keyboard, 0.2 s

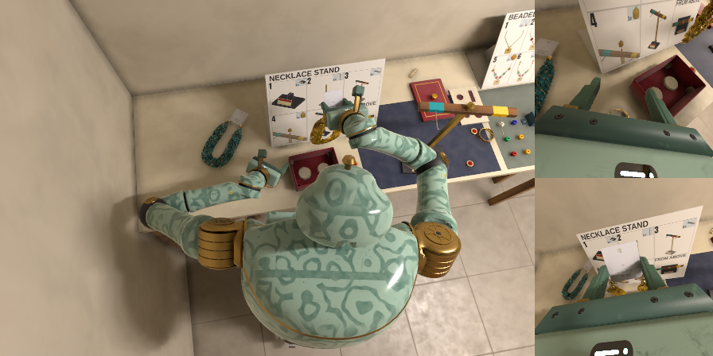R 201 934 564, -18 61 77, 98 1 21, 55. L 28 1178 483, 39 62 68, 87 0 -50, 79. Base. Camera 2109, 0 94 33, 100 0 0

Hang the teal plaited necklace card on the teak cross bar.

R> x10 B 1 1 -0.5
